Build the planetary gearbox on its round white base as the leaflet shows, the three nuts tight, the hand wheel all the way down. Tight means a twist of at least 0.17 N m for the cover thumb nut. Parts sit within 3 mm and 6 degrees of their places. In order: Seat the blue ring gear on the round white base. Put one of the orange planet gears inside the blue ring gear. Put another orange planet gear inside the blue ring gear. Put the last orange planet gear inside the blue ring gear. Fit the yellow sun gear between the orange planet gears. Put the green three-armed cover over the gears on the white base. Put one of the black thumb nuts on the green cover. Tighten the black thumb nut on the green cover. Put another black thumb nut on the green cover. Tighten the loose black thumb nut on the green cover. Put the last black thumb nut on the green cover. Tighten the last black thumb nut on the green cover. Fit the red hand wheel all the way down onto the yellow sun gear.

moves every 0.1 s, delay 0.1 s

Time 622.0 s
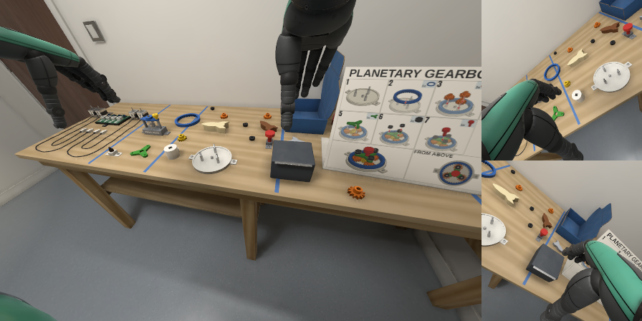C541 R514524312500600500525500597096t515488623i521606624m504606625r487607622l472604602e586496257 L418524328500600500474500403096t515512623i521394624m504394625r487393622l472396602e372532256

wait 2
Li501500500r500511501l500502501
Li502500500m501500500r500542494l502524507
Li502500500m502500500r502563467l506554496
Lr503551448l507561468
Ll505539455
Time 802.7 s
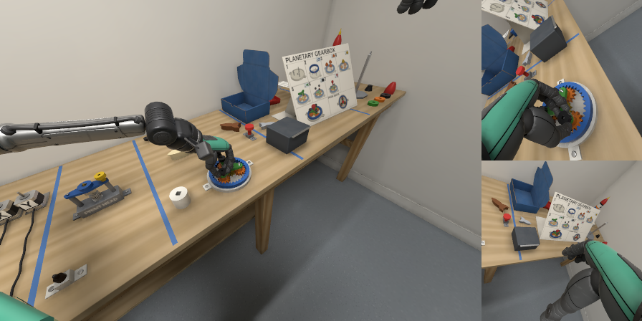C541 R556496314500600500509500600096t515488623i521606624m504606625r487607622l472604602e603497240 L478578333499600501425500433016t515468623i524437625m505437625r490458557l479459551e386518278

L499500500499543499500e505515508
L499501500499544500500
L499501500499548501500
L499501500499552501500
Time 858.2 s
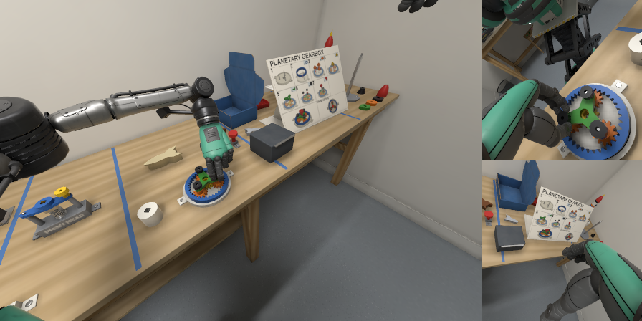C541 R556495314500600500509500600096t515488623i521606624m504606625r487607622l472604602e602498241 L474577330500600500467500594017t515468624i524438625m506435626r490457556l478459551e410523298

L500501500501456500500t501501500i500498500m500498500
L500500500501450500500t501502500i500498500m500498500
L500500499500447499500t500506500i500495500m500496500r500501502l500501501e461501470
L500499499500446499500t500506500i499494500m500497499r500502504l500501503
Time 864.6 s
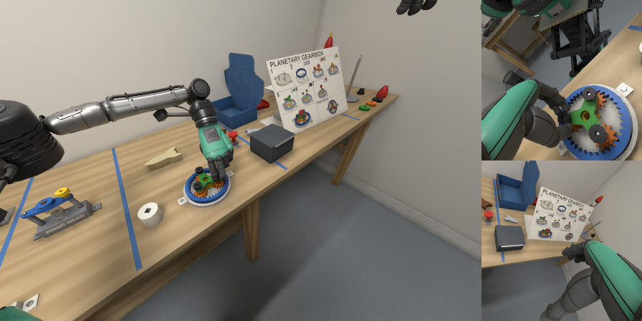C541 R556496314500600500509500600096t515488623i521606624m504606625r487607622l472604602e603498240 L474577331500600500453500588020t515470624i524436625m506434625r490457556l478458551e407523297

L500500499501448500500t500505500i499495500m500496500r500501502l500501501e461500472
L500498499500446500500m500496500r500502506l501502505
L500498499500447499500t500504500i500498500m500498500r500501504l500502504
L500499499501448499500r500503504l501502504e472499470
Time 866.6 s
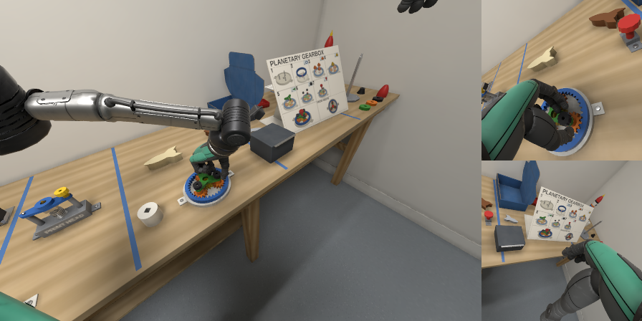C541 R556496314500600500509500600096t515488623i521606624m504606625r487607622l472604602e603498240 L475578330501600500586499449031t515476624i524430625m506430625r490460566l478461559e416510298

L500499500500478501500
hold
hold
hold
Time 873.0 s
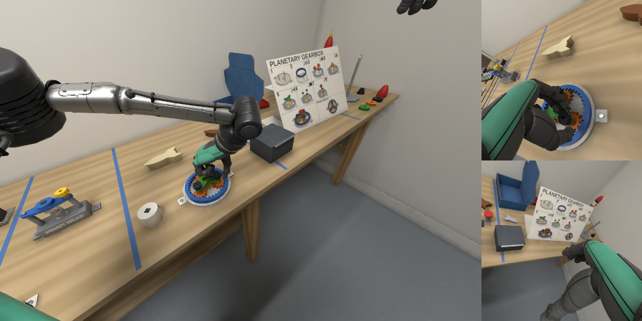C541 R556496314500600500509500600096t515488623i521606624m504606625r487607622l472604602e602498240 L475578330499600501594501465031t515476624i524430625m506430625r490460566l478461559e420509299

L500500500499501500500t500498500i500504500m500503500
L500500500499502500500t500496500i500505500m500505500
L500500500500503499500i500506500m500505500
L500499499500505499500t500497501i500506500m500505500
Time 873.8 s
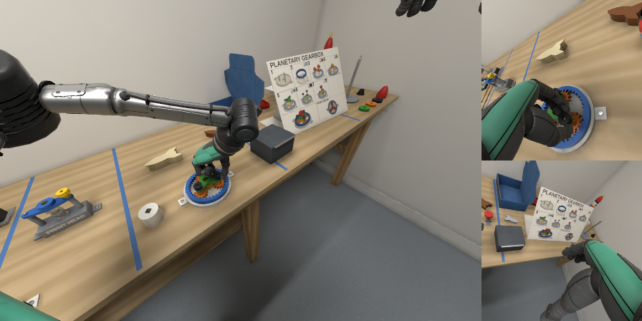C541 R556496314500600500509500600096t515488623i521606624m504606625r487607622l472604602e603498240 L475578330500600500588500453020t515472625i524437626m506436626r490460566l478461559e418509298

L500500499500546500500t501483494i498510497m500509496r500500497
L499500499500553500500l501500497e454503476
L499499499500557499500t501479493i498512496m499510496r500500497
L499499498500557500500t502475490i498513495m499512495r500500497l500500498
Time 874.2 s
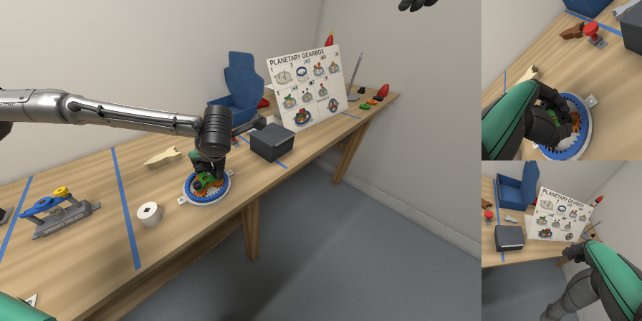C541 R556495314500600500509500600096t515488623i521606624m504606625r487607622l472604602e602497240 L475577330500600500544500410017t516470624i524439625m506438625r490460563l479461557e404508291

L499500499500556500500t502474490i498514495r500500497l500500498e456523466
L499500499500552500500t501475490r500500497l500499498
L500499500500534499500m500512495l500499498
L500499500500514499500t499476491r500499497l500499498
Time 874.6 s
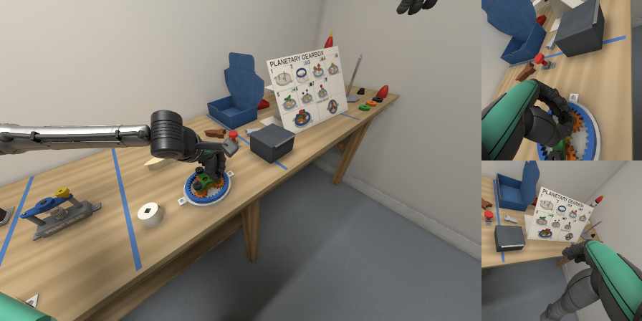C541 R556496314500600500509500600096t515488623i521606624m504606625r487607622l472604602e603498240 L475578330499600500465500406016t517468624i524438626m505438625r490460560l479460554e386517278

Lt498478492m500511496l500499498
Lt498479492i498513495m500509496l500499498
Lt497481493i498512496m500508496r499499499
Lt497483494i498511496m500508497l500499499
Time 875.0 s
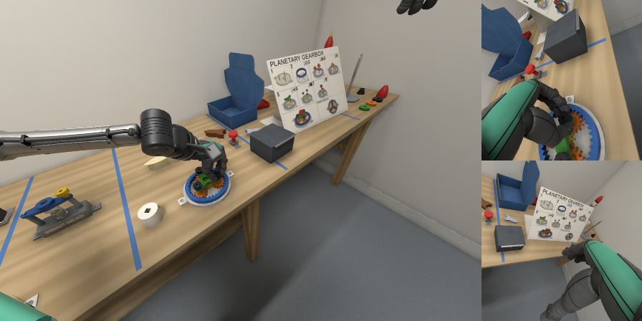C541 R556496314500600500509500600096t515488623i521606624m504606625r487607622l472604602e603498240 L474578330500600501454500411016t517469624i524438625m505438625r490459557l478459552e384518276

L500499499500508500500t498476491i497514495m500511495r499499499
L499500500499525500500t498472489i497516494m500512495r500498499
L498500501499539500500t498471488i497517494m500513494
L498500501500543500500
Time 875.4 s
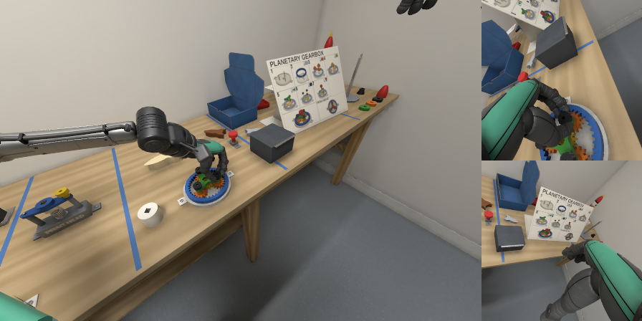C541 R556496314500600500509500600096t515488623i521606624m504606625r487607622l472604602e603498240 L474578330500600500435499424016t517469624i524438625m505439625r490457556l478458551e383519275

L498500502500544500500
L499500502500545500500t495473489m501511495e508507511
L499500502500548500500t491475489e514510519
L500500501499552500500t489477490i497517493m501509496
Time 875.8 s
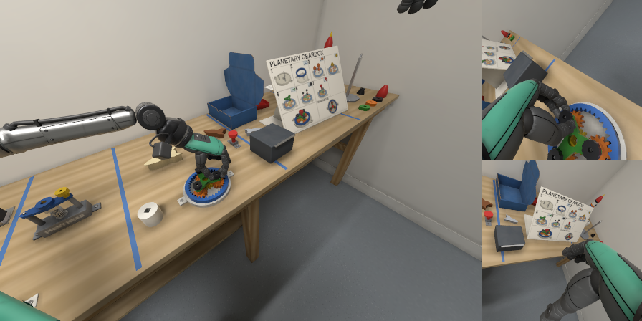C541 R556495314500600500509500600096t515488623i521606624m504606625r487607622l472604602e603497240 L474577331499600500402499478014t523467624i524437626m505440624r490457556l478458551e383522276

L500500501499555500500t486478491i497516494m500509496
L500500502499557500500t484479491
L500500502499559500500t483479491
L500500500499555500500e542500530
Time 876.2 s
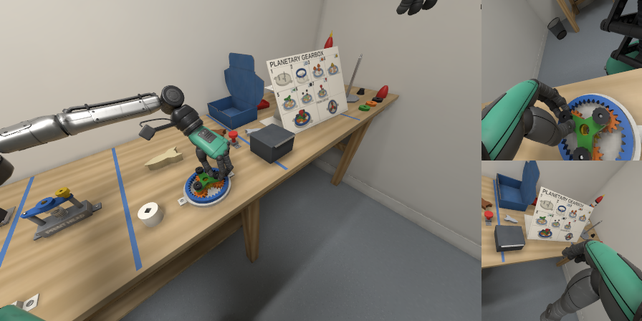C541 R556496314500600500509500600096t515488623i521606624m504606625r487607622l472604602e603498240 L475578331500600500416500555015t522467624i523437626m506439625r490457556l478458551e394524288

L500500499499535501500t491477490i498519493
L497500498500514501500t503482493i498520492
L495500499500503501500t513486496i498517494m500507497
Lt512494499i497515495m500505498
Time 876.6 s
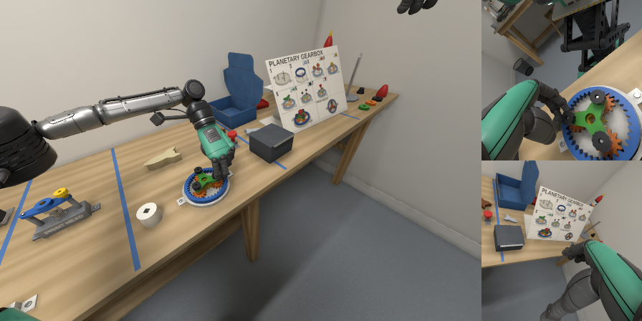C541 R556496314500600500509500600096t515488623i521606624m504606625r487607622l472604602e602498240 L476577330501600500446500584000t505451616i524439625m506445622r490457556l478458551e405525296

Lt511496500i497514496
Lt510499501i498513496m499506498
L492501500500497501500t510505503i499508497m499502498r500501502l500501501
L491502500500492501500t508517506i500498499m500494500r500501503l501502505
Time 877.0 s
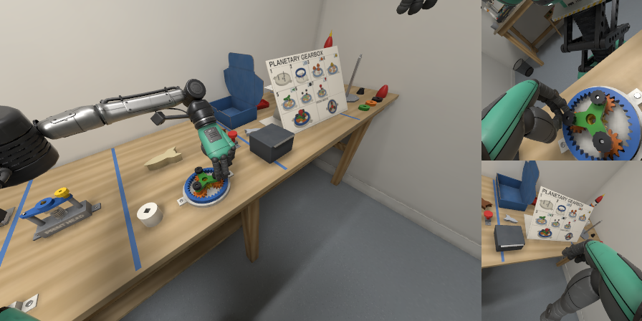C541 R556496314500600500509500600096t515488623i521606624m504606625r487607622l472604602e602498241 L476577331501600500446501584000t506450617i524439626m507443625r490457556l478458551e406525297

L491502500500480501500t506525507i500492499m500488500r500502508
L492503500500467502500t507528508i500491500m500489501r500501505l500501504
L492504500500457502500t509531508m500493501e466500475
L495506499500451501500t514529506r500500502l500500502e465498471
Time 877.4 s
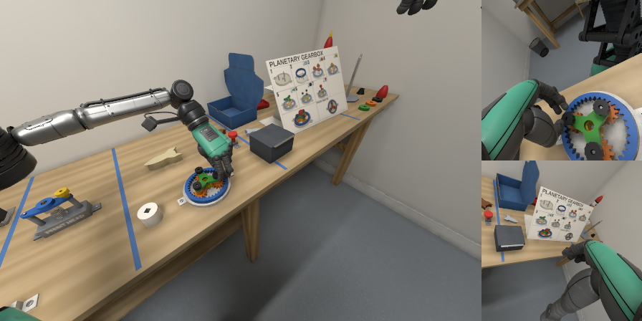C541 R556496314500600500509500600096t515488623i521606624m504606625r487607622l472604602e602498241 L475576331500600501421500561017t507463620i524431625m507431625r490459563l478460556e399525293

L498503499500448499500t511516502e467499469
L500499498500448499500t505502501r500500502
L501499497500450499500t501496500r500500502l500500501
L501499498500452499500t498492500
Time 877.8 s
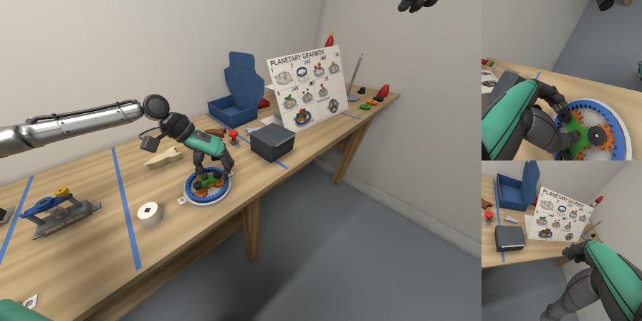C541 R556495314500600500509500600096t515488623i521606624m504606625r487607622l472604602e602497240 L474578330499600500400499491039t518484625i524430625m507430625r490459565l478460558e386524280

L501499499501454499500t498494500r500501501
L501499499501455500500t498495500l501500501e497496494
L502499499501465500500
L501498500501482499500l501501501
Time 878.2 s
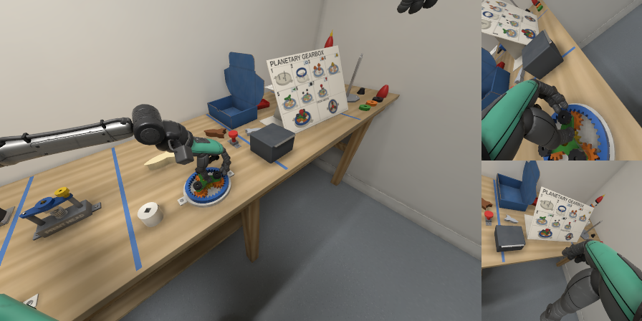C541 R556495314500600500509500600096t515488623i521606624m504606625r487607622l472604602e603498240 L474578330500600500426500432032t515476625i524430625m507430625r490460566l478460559e381524274

hold
Lt500501500
hold
L500500500499501501500t500494500i500506500m500505500
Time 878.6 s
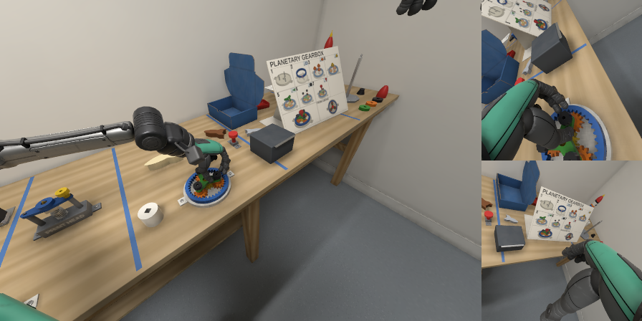C541 R556496314500600500509500600096t515488623i521606624m504606625r487607622l472604602e603498240 L474578330500600501433501426031t515476625i524430625m507430625r490460566l479461560e382524274

L500500500499502501500i500510500m500510500
L499500500500503500500t500493500i500506500m500505500
L499500500500504500500t500494500i500505500m500505500
L499500500500506500500t501487496i499506498m499505498r500500499l500500499
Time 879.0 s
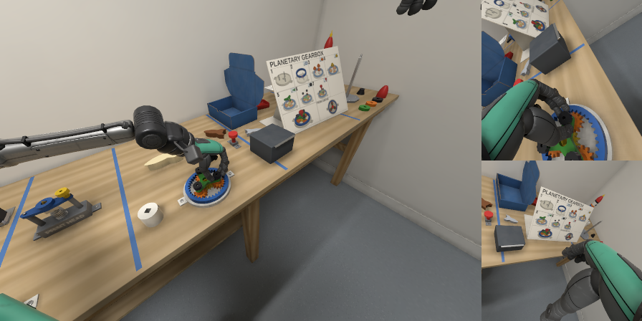C541 R556496314500600500509500600096t515488623i521606624m504606625r487607622l472604602e603498240 L474578330500600500431500428020t515471625i524436626m507436626r490460566l479461560e382524274

L500500500500509500500t502474490i498514495m499512494r500500497l500500497
L499500500500517500500t503469486i497516493m499514492
L499500500500529500500t503473489i498514495m500513494r500500497l501500497
L500500501500539500500t502470487i497518494m499515494r500500497l501499498
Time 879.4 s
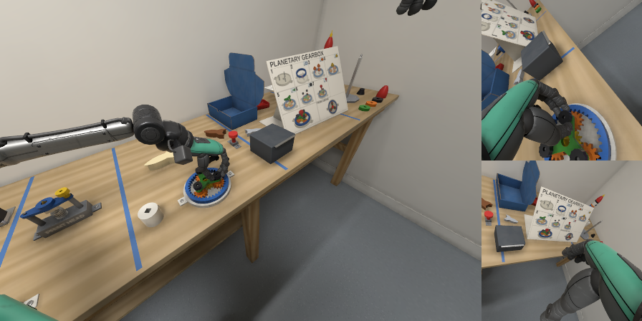C541 R556496314500600500509500600096t515488623i521606624m504606625r487607622l472604602e603498240 L474578330500600500418500443016t517468624i524437625m506438624r490460563l479461557e381524274

L500500501500545500500t500467485i497521492m499516493r500500497l501499498
L500500500500548500500t497467485r500500497l500500498e518496522
L500500499500550500500t493470486m501511495r500500497l500500498
L501500499500551500500t490474489i496520493m502510496l500500498
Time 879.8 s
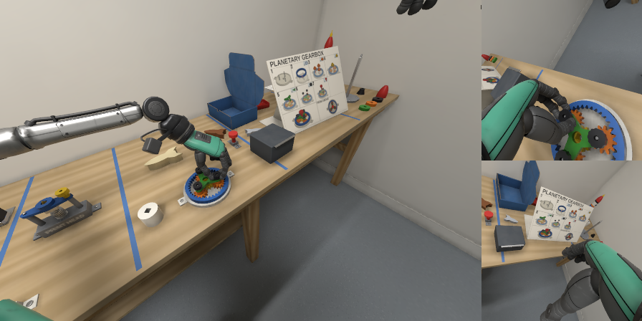C541 R556496314500600500509500600096t515488623i521606624m504606625r487607622l472604602e603498240 L474578331499600500400499505011t526464623i525436626m504442624r490460560l479460554e386524280

L501499498499552500500t485478491i496517495m502507497r500499498l500499498
L500499497499543500500t480481492i497516495m501503499
L499499495499524500500t481484493i498515495m501498500r500499498l500499499e517498513
Lt482489496i499514496m501493502r499499499l500499499
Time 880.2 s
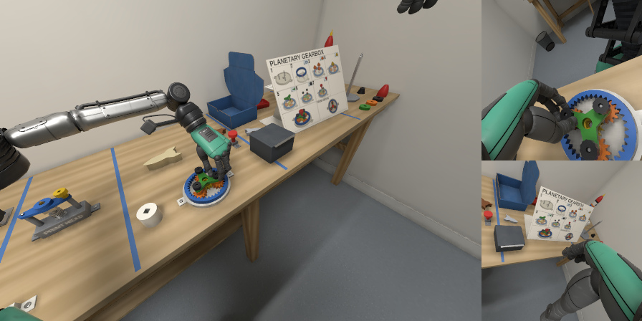C541 R556496314500600500509500600096t515488623i521606624m504606625r487607622l472604602e602497240 L475578331501600500422501563010t528465623i524433627m505447623r491459558l479459552e398525290

Lt490491497i499512497r499499499
Lt500493498i498513496r499499499
L497500496500508501500t502491498i498514496m501499501r500498499
L498500497500523501500t503489497m501499500
